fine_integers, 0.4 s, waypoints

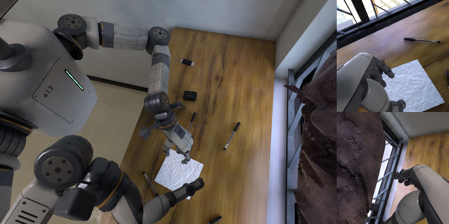R 531 -202 390, 86 36 -37, 21 -90 -38, 96, tips 15 -12 123, 21 106 124, 4 106 125, -13 107 122, -28 104 102. L 448 -58 93, -9 -40 -91, -98 17 2, 30, tips 15 -15 125, 15 -78 125, 6 -44 74, -10 -40 66, -22 -40 60. Camera 497 -174 730, -17 40 -90, 96 28 -6
53087,-20186,38976,-22864,317,-14162,9600,1492,-1201,12307,2112,10563,12425,393,10631,12533,-1256,10666,12164,-2816,10434,10224,44838,-5788,9314,17976,-21286,3575,3047,1464,-1542,12464,1524,-7823,12517,611,-4356,7418,-972,-4042,6630,-2160,-3953,5962

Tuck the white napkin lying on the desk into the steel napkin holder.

53091,-20173,38967,-22863,317,-14157,9600,1492,-1200,12307,2112,10562,12425,393,10631,12533,-1256,10666,12164,-2816,10434,10224,43984,-7821,5705,17924,-21398,3474,3047,1469,-1480,12432,1501,-7780,12507,611,-4357,7429,-973,-4045,6645,-2144,-3953,5965
